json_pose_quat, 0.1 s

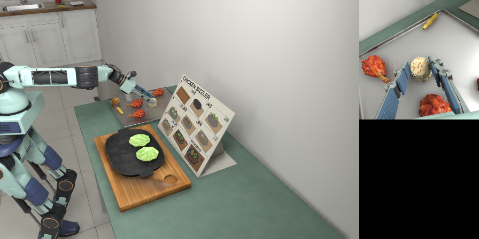R 630 297 45, 78 2 -63, 2 -100 0, 44. Base. Camera 697 -1159 807, 6 85 -53, 100 -7 -1
{"arm": {"position": [0.630, 0.297, 0.045], "rotation": [0.005, -0.902, -0.009, -0.432], "gripper": 0.044}, "base": [0.000, 0.000, 0.000]}

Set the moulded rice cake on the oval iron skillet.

{"arm": {"position": [0.629, 0.295, 0.056], "rotation": [0.006, -0.902, -0.009, -0.432], "gripper": 0.043}}
